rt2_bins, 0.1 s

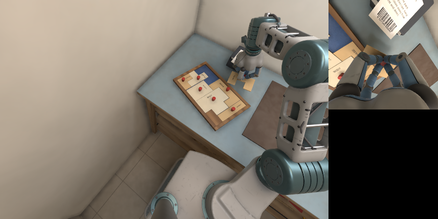R 619 166 103, 15 -18 -97, -9 -98 17, 11, tips 0 -15 156, 14 0 157, 0 15 157, -16 0 156. Base. Camera -10 199 727, 35 25 -90, 58 -81 0

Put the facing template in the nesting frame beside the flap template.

0 126 146 126 129 128 113 255 128 128 128 128 128 128 128 128 128 128 128 128 128 128 128
